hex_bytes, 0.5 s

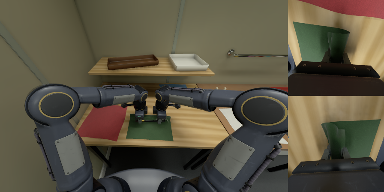R 97 532 361, 0 100 1, -2 1 -100, 31. L -25 535 363, -1 100 0, 2 0 100, 30. Base. Head 0 42. Camera 550, 0 67 74, 100 0 0

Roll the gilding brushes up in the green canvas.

7FB7FD80B800800800B83800800800800800800BF3800800800800800
